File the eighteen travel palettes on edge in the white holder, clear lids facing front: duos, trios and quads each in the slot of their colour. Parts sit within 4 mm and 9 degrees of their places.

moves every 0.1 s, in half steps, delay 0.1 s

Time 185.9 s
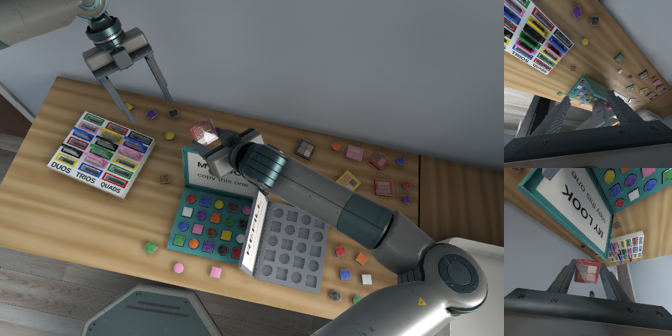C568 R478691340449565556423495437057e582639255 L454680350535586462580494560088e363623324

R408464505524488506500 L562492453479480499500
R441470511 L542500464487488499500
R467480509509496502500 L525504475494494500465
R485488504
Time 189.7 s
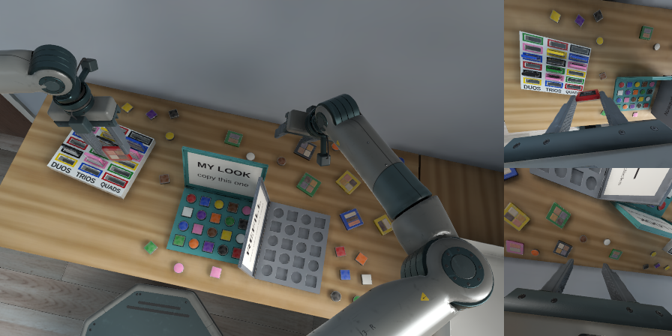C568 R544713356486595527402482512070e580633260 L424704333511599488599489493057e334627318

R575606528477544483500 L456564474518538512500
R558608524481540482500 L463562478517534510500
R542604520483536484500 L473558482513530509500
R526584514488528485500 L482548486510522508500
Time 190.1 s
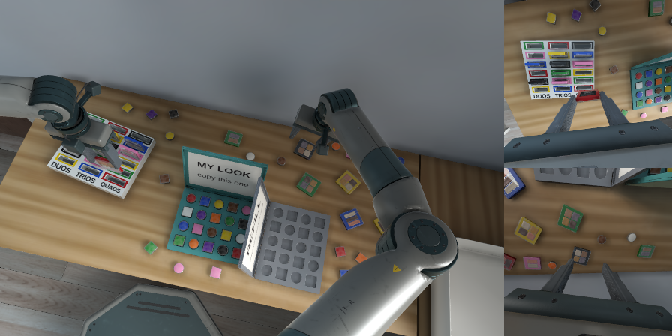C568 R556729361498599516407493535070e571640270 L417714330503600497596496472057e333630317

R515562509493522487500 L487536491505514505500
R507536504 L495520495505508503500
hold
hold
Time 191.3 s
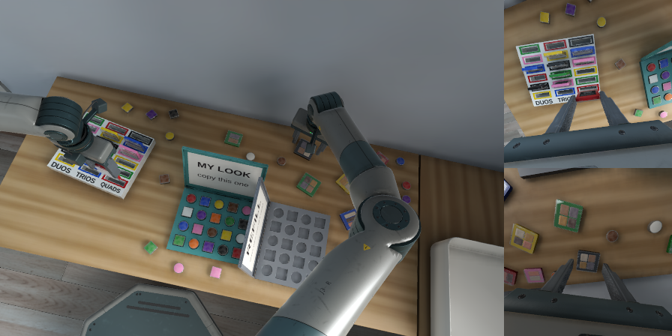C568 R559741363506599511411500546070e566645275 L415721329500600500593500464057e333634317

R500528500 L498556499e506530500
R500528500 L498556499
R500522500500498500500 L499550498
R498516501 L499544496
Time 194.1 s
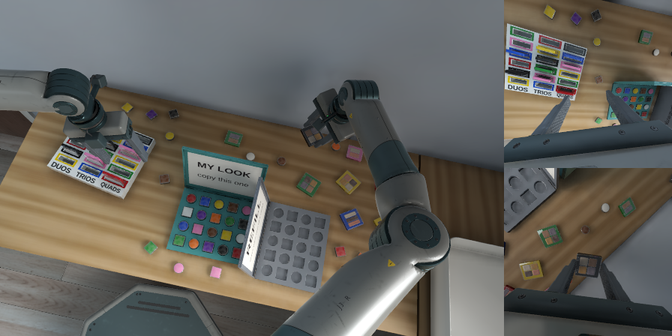C568 R559721363486598515456480588057e573637269 L433709333516598492599484507088e340630320

R493434496494546524500 L572448514484462488500
R488434495491546523500 L572450514484462488500
R488434493491546523500 L570450515483462490500
R485434491491546523500 L571450512483464490500
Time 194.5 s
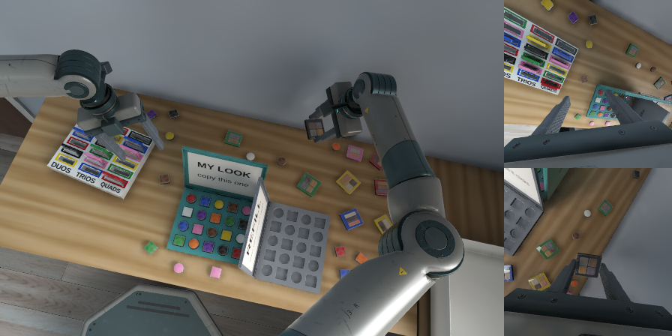C568 R558710363476596517486479597057e576633266 L446700335525596487593480531088e348629322

R483436490490546525500 L571450512481464490500
R479436489490546525500 L571450512481464490500
R476438486488546526500 L570450515481464490500
R471440485488544526500 L570450515479464491500
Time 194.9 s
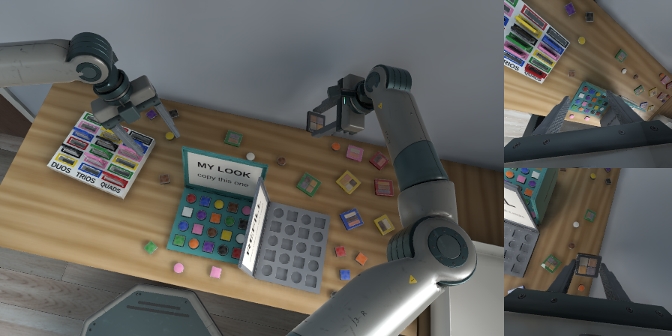C568 R556700361469593519513484598057e578630262 L457692338532593483584480551088e355628323

R466444482486544526500 L571450512480464493500e555490506
R464448480484544527500 L573450512480464493500e557488506
R459452478484544525500 L573452512478464493500e557488506
R455456477482542525500 L575454510478466493500
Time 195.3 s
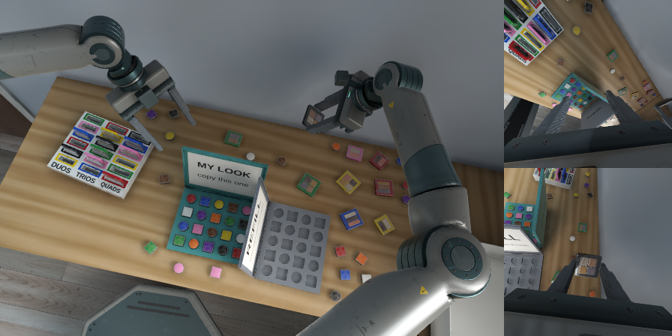C568 R551692359461590520537495593057e581629259 L469685340539590480572484568088e363626324

R452462473482542525500 L577458509478466493500
R447470472482542527500e513492480 L579466502476468494500
R445476471480542528500 L580476498476468494500
R444482469480540528500 L576486491478472495500
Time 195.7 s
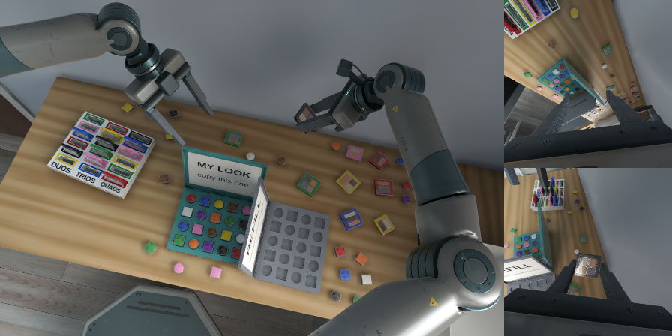C568 R544687355454586522557510581057e583627254 L481679342546586476558492581088e373626325

R442488469478540528500 L571496486483476496500
R442494468478540526500 L556502485489484497500
R440498468476540527500 L544506485493490498500
R440502468476538527500 L526506489
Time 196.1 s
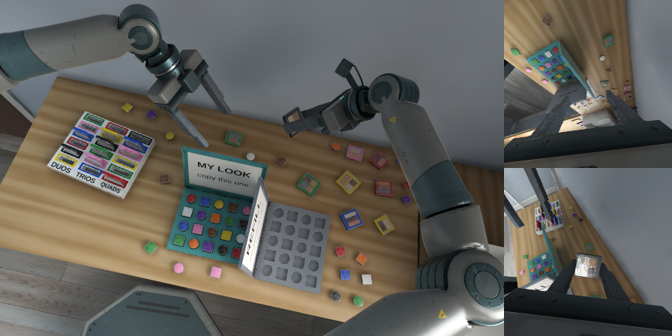C568 R536685351447581523571528565057e586628250 L492679340550583474548499588088e380628324

R440504468476538527500
R440506468474536527500
R440504468475536529500
R441504470473536530500
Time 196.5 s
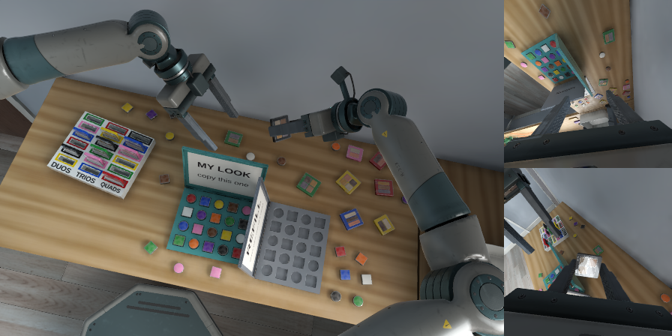C568 R526686346440576524577546544057e587629246 L495680339551582474546500589088e381628324

R442504469472536528500
R441504472472534528500
R441504472472534528500
R440502474470532528500
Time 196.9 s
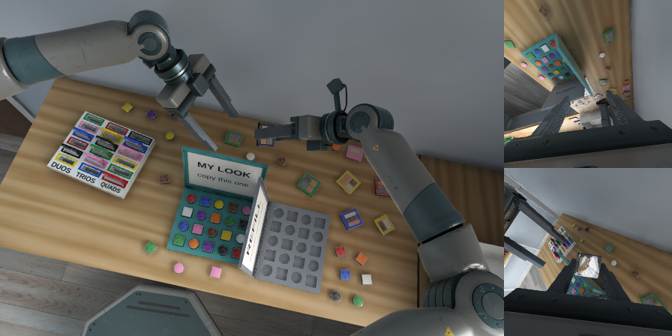C568 R518687342434570525575563521057e589631243 L495680339551582474546500589088e381628324

R438500475468532529500
R436496477468532529500
R437494481468530529500
R435486488470528526500e496500509
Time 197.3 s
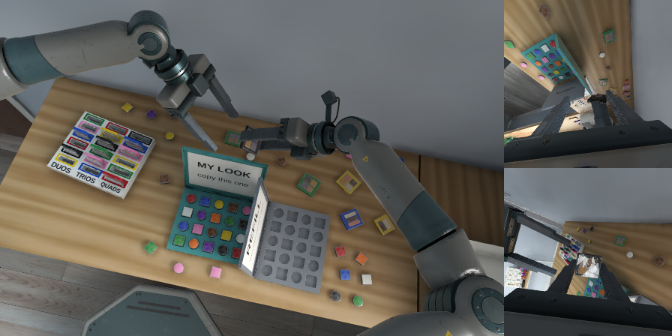C568 R509688338428564526566575497057e589632242 L495680339551582474546500589088e381628324

R435478496472526526500e494496516
R439472503476520521500
R448472507483514515500
R463478508
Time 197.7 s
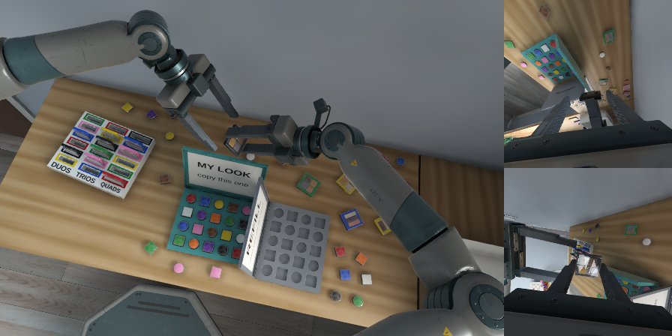C568 R500686338424559527555581479057e588631244 L495680339551582474546500589088e381628324

R477484506 L499498498499500498465
L499496496
R492494500 L498496499
L497496497500500500500
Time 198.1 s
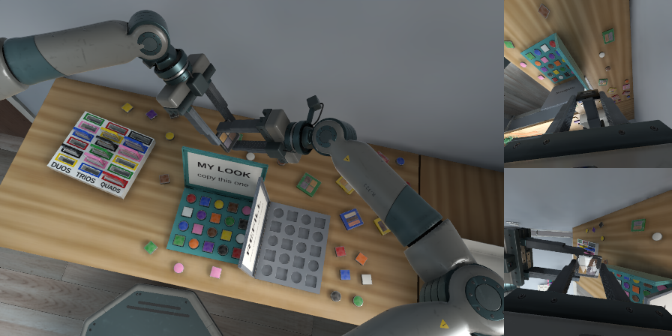C568 R496683339423558527552582474057e587631246 L495680340551582474546500589057e381629324

hold
R496496499 L499498496500500500495
hold
hold
R496496499500500500511
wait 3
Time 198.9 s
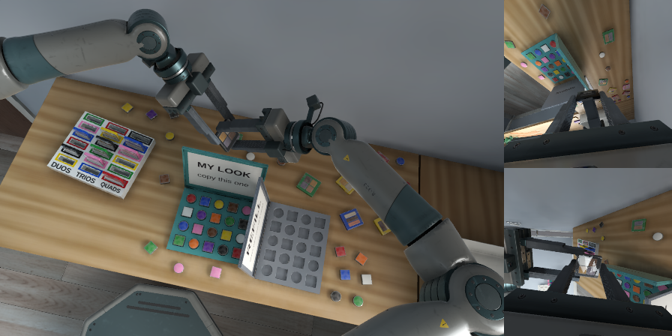C568 R496683339423557527551582474057e587631246 L494679340551582473546500589057e381628324

hold
hold
R503498495500500500518 L492496500
R511498493 L481492505502502499500
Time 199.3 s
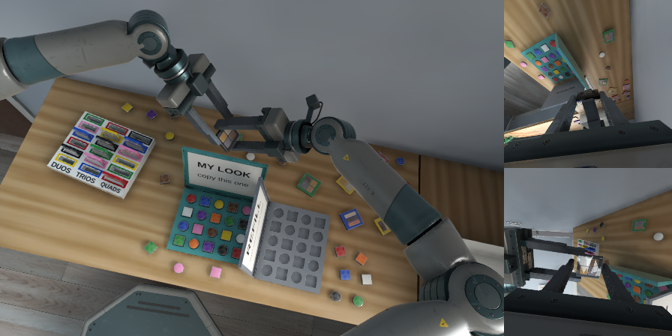C568 R495682339422557527551582474082e587631246 L495679339551582473546500589057e381629324

R524498488499502496500 L464488513506506500500e482488503
R539498482496502493500 L446486522511512501500
R559500479495502487500 L429490529517522504500
R580504475492502484500 L417496532524530504500
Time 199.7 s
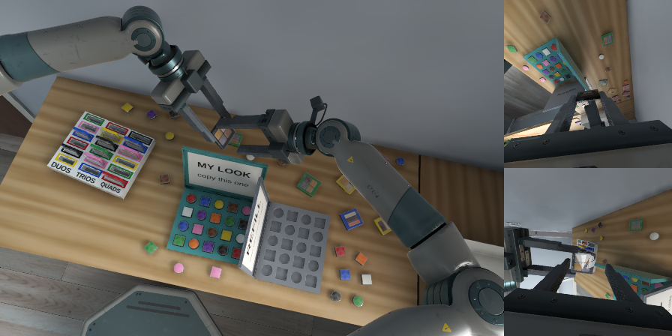C568 R498683338423558527552581473086e588630244 L491678341550583474548498587057e378627324

R597512477488502478500 L412506533528538505500
R608522478487504472500e510478481 L411516531531542507500
R611528484484504469484e503474489 L411524531531544508500
R615534489483504467500 L412530529529544509500
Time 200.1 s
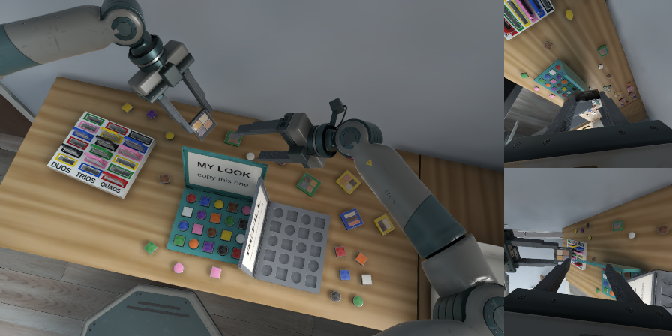C568 R512684335430567524560574468086e590628239 L478679346544587477563488576057e371626325

R613540491483504465500 L412534529527544509500
R614544493483506465500 L412536529527544509500
R610550494485506465500 L412538527526546512500e467502498
R604558496485506465500 L414538526526546512500e470498497
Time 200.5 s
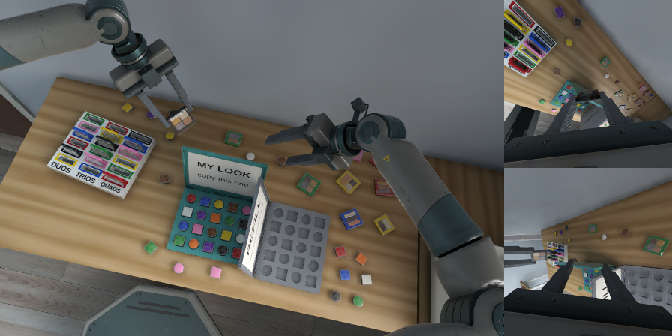C568 R532691333445582519572557460070e591624239 L463685352534593483582480554057e363626324

R598568495485506465500 L414540526524546512500
R588578496485506465500 L416542526524548512500
R580586496487506464500 L418546525522548513500
R567594497487506466500e482510542 L420548525520548513500
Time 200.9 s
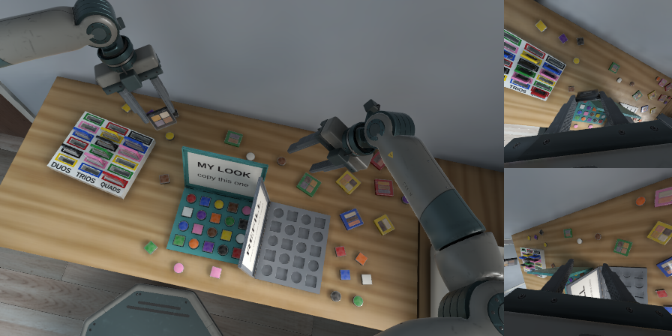C568 R546701333459590514578542454070e590624241 L452691356525596487593480532057e359626324

R557602496487506466500e480512549 L424554524518548514500
R545606497487506466500e473514557 L425556523518548514500
R535608499487506466500 L431562522516550514500
R527608499489506466500 L439568518517550516500
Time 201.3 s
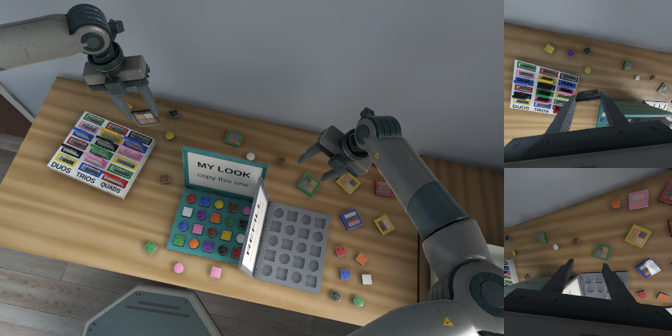C568 R556717333476597508583524449070e587626247 L440699360515598492599485505057e355628323

R518600499490506470500 L446576516515548517500
R512590497491504473500 L457580511514546515500e511528501
R508570498494504479500 L469576508512538513500
R503550497496502485500 L481564505509530510500
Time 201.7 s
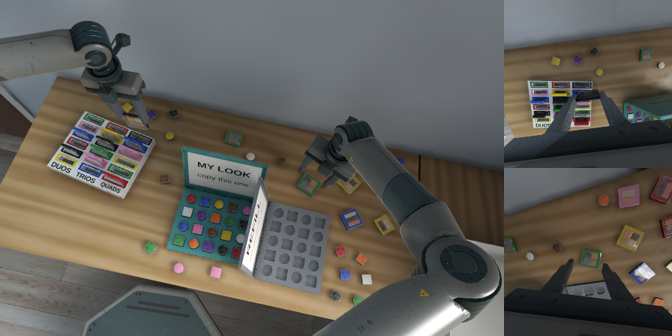C568 R560735333494600502584506446070e582631257 L431712363505600498597495475057e354633323

R501532498 L488548501506520507500
hold
L496510499
R498498499499500498500
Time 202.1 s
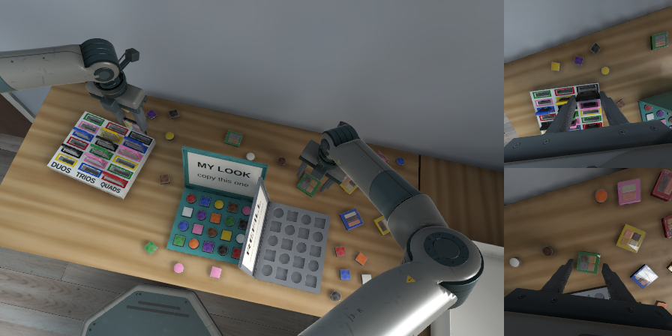C568 R561740333499600501583501445070e580632259 L429720363501600500594500465057e355635323

hold
hold
hold
R498502499 L498506499
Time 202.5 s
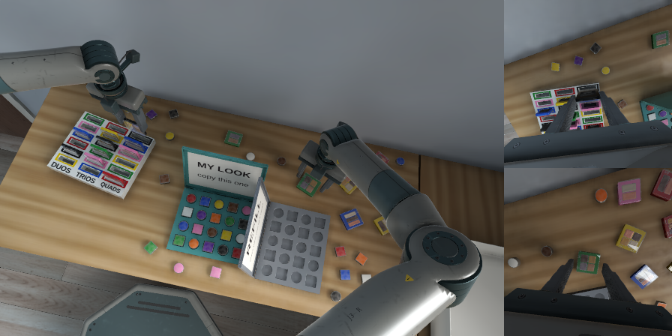C568 R561740333500600500583500445070e580632260 L429720363501600501593500464057e355635323

R497508497 L498518499
R497518497 L498534499
R497524497 L498550499
R497528497 L498556499500502500500
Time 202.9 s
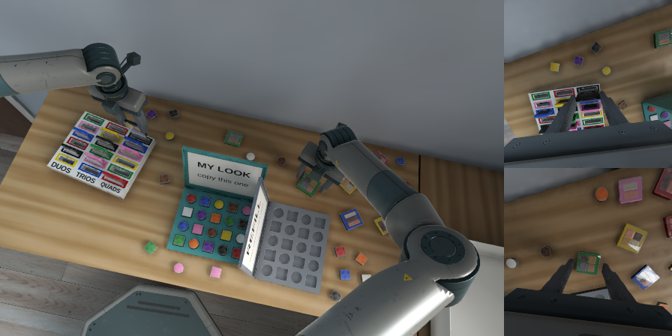C568 R560743333500600500583500445070e580633260 L429724363500600500593500464057e355638323

R497528497 L498558499
R497522497 L498552499
R498516499 L497544497
L498530499e517514502
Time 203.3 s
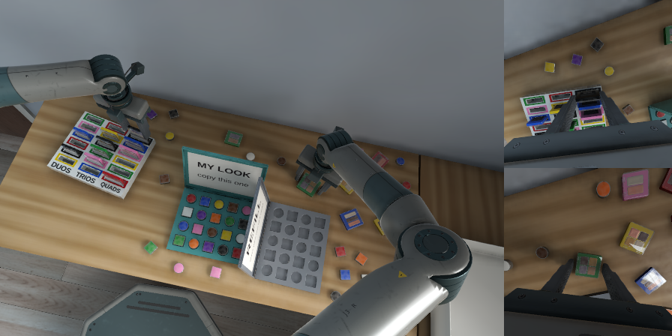C568 R560747333500600500583500445070e579636261 L429733363500600500593500464057e357643322

L498518499e515508502
hold
hold
L498500499500500500500
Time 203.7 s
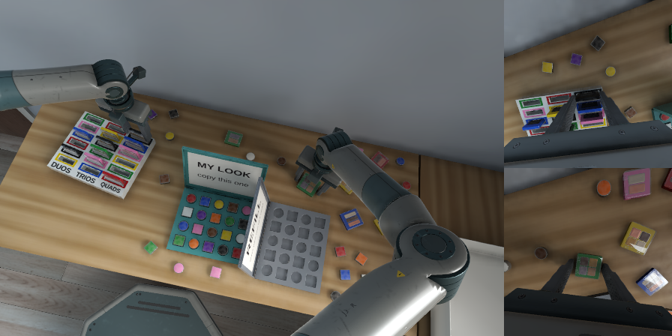C568 R560747333500600500583500445070e579636261 L429735364500600500593500464057e357644322

R498498499500500500476 L498500499500500500510
L498500499500500500508
hold
hold
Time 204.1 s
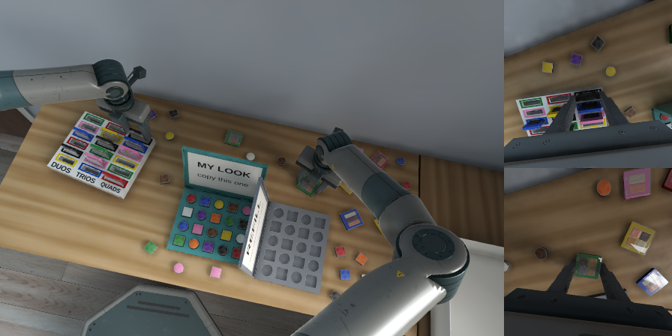C568 R560748333500600500583500445057e579636261 L429735364500600500593500464057e358644322

hold
hold
R499496498
R499486498 L499486496499498498500
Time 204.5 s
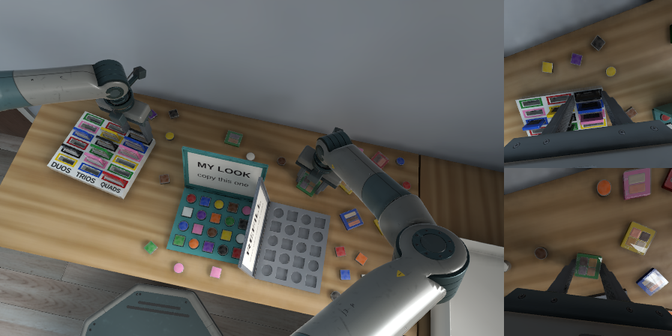C568 R560748333500600500583500445057e579636261 L429735364500600500593500464065e358644322

R499472496 L501470496499496498500
R497446497 L506446492495490495500
R497422497 L515426488492484492500
R496394499 L528410482485476489500
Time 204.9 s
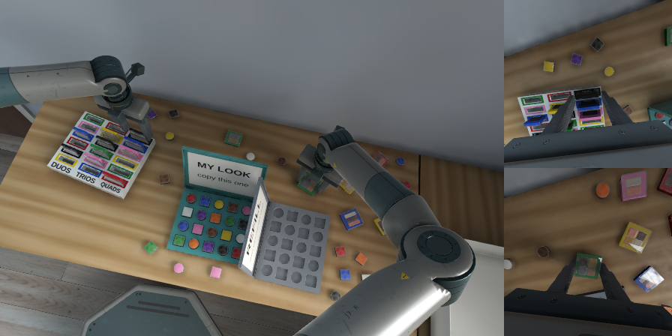C568 R560743332500600500583500445057e580635260 L429731363501600499594499466065e357642322

R491378498e514444484 L543404474480468487523
R486366495503502503500e516438473 L557406467476462486500
R480364493506504507500 L566412460473460484500
R468364490511506512500 L573416456473460484500e535480507
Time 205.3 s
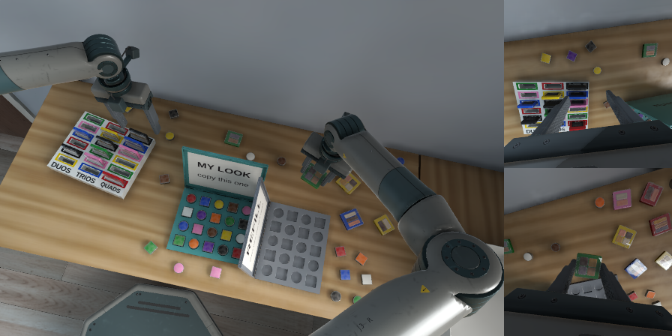C568 R559722332499600502583502444057e583624254 L438715359510599488598488486088e358637323

R457368486517508516500 L579420455472460487500e534482504
R442374482523510523500 L583424452470460487500e543484505
R426384478525510526500 L584428451468460490500
R409400474526512530500 L583428452466460490500
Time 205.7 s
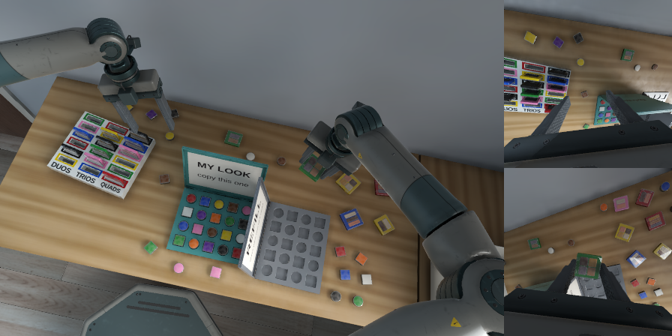C568 R553705331491599511580514442057e587619247 L449705353520596478598482507088e361634324

R393418470526512530500 L584430451466460490500
R378436468527512532500 L583430452465460493500
R369454464527510532500e517510448 L584430451465462493500
R362468463527510532500e514512457 L584432451464464495500
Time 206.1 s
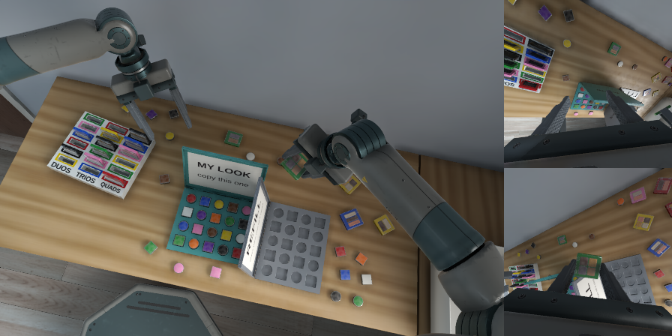C568 R534692326475593528571537440057e592619233 L464693345531589465592481535088e369633324

R360476464527510534500e510514466 L586434449464464495500
R358478471527510534500 L585438447462464495500
R358476479526510535500 L586442442462466497500
R364472492523508533500 L585454439462468497500
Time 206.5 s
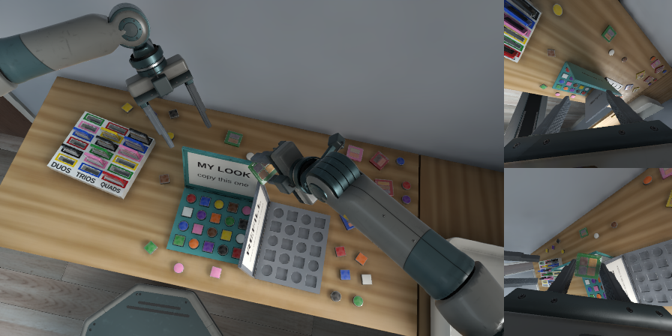C568 R513689321462582543559557443057e594621228 L478683337540580456583488555088e376633324

R375470505520506528500 L584468435465472499500
R401470515516504521500e487506547 L573482438471478499500e540514496
R425472522510504516500e485500547 L558494446479486499500e534514495
R453480516 L538498461
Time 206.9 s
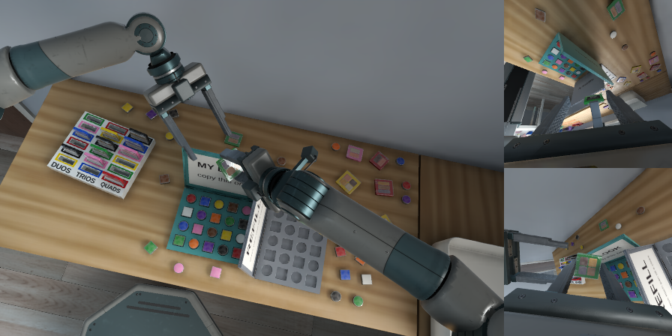C568 R497685323454572551550569447057e592623234 L490680328547572448575499566088e382635324

R474486511 L520500474494496500465
R486492504502500501500
R492494502 L501498496
hold
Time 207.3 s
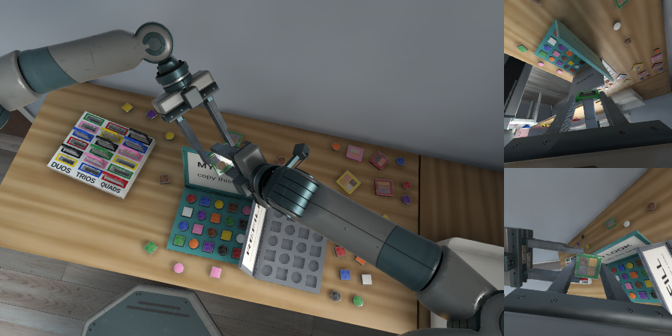C568 R494683324452571552548571448057e591622237 L493680325547571447574500567057e384636323

hold
L499498498500500500494
hold
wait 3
R496498499502500499511
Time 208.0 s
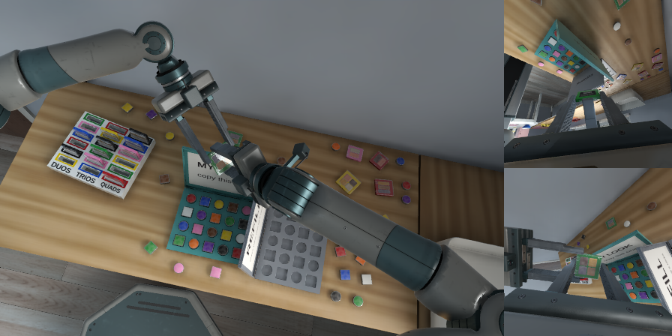C568 R494683324452571552547571447057e591622237 L493680326547571447574500567057e384636323

hold
hold
L496498499
R504496493499500498518 L490496503502500499500
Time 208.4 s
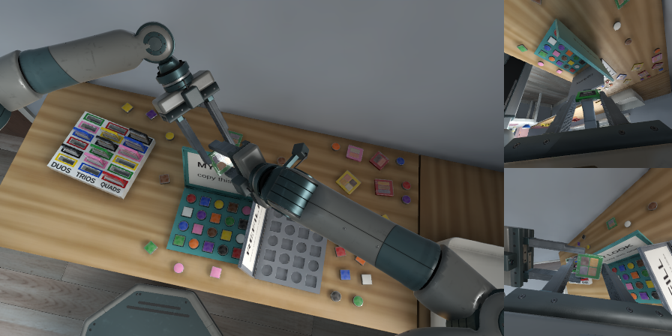C568 R493683325452570553547571448068e591622237 L493680325547570447574501567057e384636323

R513494486 L482494511504502499500
R533494477497498497500 L466492521508504498500
R560500470492498494500 L448494532514510498500
R589512471489500488500 L427498536520516499500
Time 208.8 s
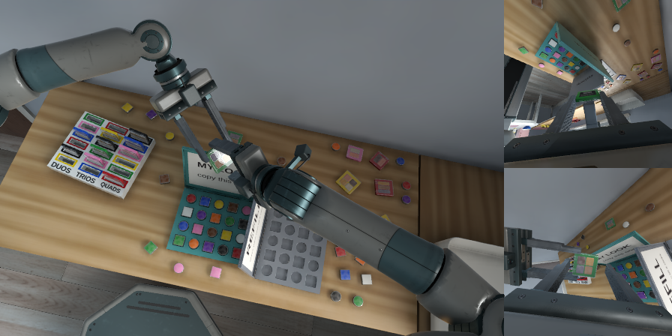C568 R496683323453571552548570448086e593622232 L490679328547571448575499566057e381635324

R612526479484500486500 L408506534529524499500
R628544494481500482484e508496459 L396516529535528501500
R634556509478498481500 L390524520537532501500e429480504
R635564519478498479500 L388530515538534503500
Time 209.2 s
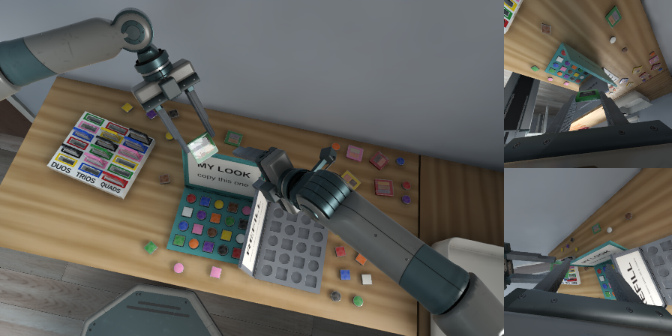C568 R514687320459579546553562442070e595622224 L477681333542579455582489556057e371633324

R637568525478498479500 L387532509538536503500
R635572527477500477500 L387536504536538505500
R636572529478500479500 L387538502534538506500
R634572529478500479500 L388540500535538507500
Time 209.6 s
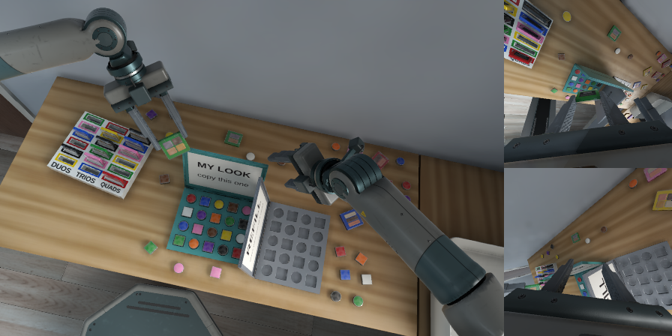C568 R535698325467588535560548436070e594622226 L460686334533588465591481536057e358631324

R634572529478500479500 L388540500533540508500
R634572529479500476500 L390544499534540510500e431492487
R634572529479500476500 L391548501532542510500e434492486
R634574529479500476500 L395554500530540511500
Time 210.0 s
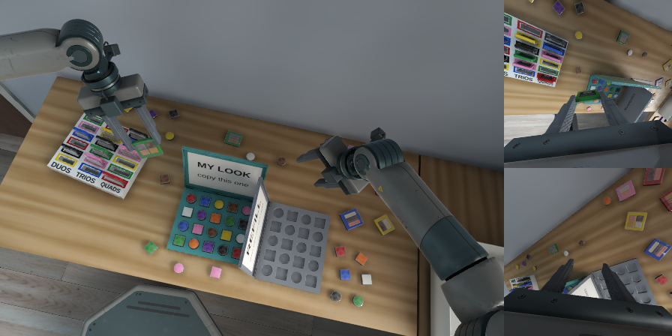C568 R554708329475593526564536432070e593624232 L445692335524594474597480516057e349630322

R634574529477500477500e471518586 L399558501528542513500
R632576530477498477500e461520595 L407566499526542514500
R625582529477498477500 L415576499527542516500
R616586526480498478500 L428584500525540516500
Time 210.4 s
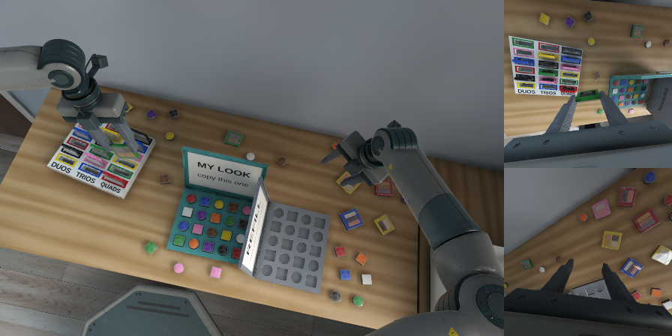C568 R577722335487598513568518429070e587627247 L428703335512598487598487488057e337631319

R599590522482500480500 L444586500522536515500
R576582515485500481500 L461578500518530512500
R551566512490500486500 L475564498513522509500
R529544507493500489500 L485542498508514506500
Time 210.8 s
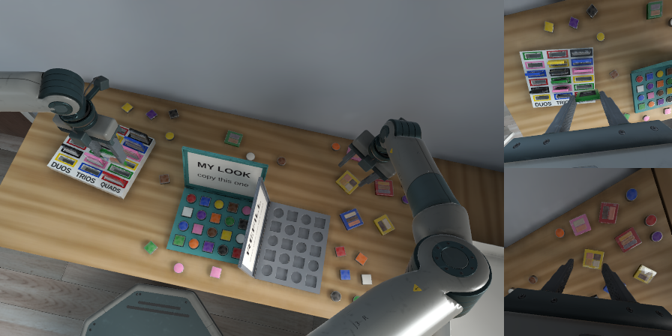C568 R592736338496600502570504428070e580635260 L419716335503600497595496468057e335635318

R513524503
L497508497502504501500
hold
hold
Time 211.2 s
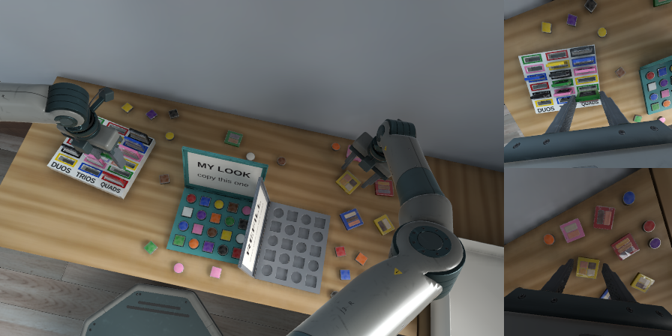C568 R595740339500600500570500428070e578637263 L418720335500600499593499464057e336637318

hold
R498502499 L498508499
R497506497 L498518499
R497516497 L498536499
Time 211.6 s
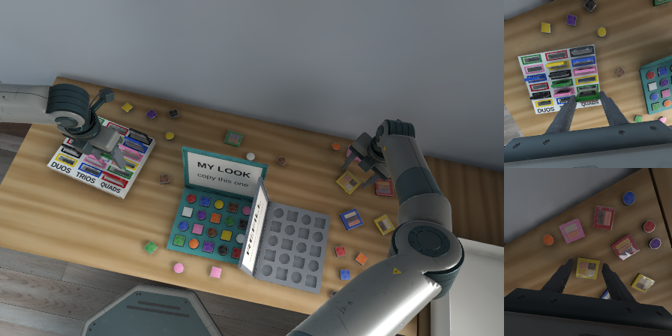C568 R595741339500600500570500428070e578638263 L418721335500600499593499464057e336637318

R497522495 L498548501
R497528495 L498556499
R497528495 L498558499
R497522497 L498552499
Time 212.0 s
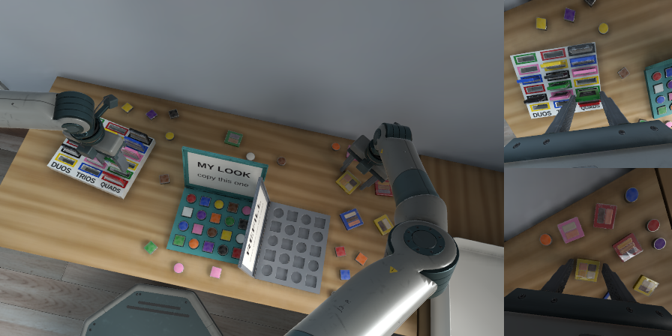C568 R595745339500600500570500428070e577640263 L418729335500600499593500464057e337642318

R498514499 L498544499e515522500
L498530499e511512501
L498516499e509504502
L498508499500500500500e506508500
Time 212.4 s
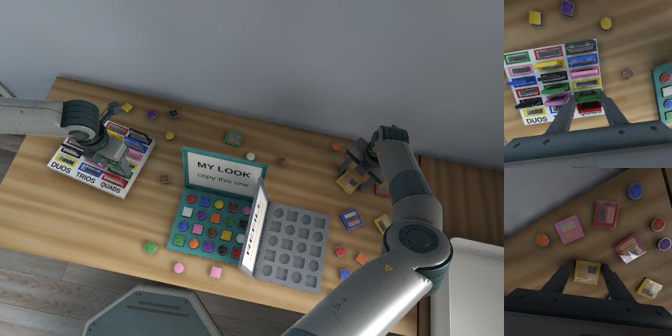C568 R595747339500600500570500428070e576641264 L418735335500600499593500464057e338645318

hold
L499500498
R498498499499500498476 L499500498500500500510
L499500498500500500508
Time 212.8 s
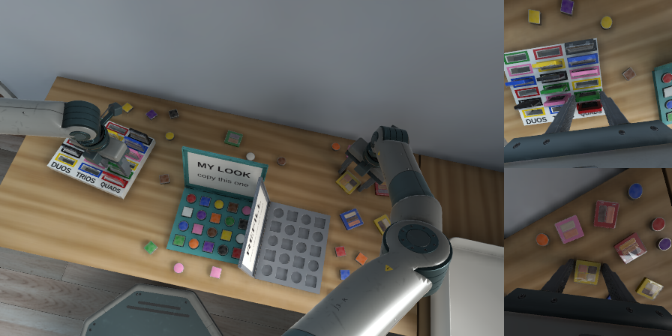C568 R595747339500600500570500428070e576641264 L418735335500600499593500464057e338645318

hold
hold
R497494497 L498496499
R497484497501502502500 L498486499
R497468497503506503500 L499470498499496498500
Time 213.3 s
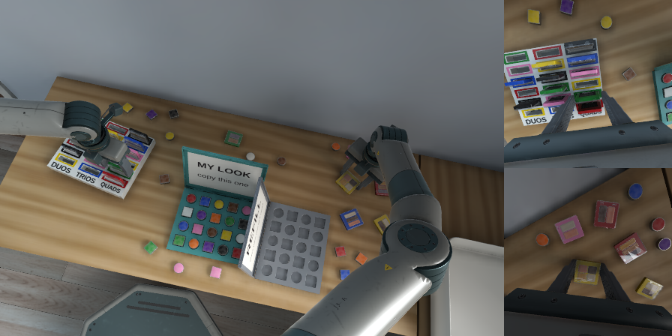C568 R595747339501600500570500428057e576641264 L418735336500600499593500464065e338645318

R493442496504512509500 L505442497499490496500
R488418495508520514500 L514418496496480493500
R479396491509528520500 L528400495493470489500
R470386487509536527500 L542394493490460486523e504454507
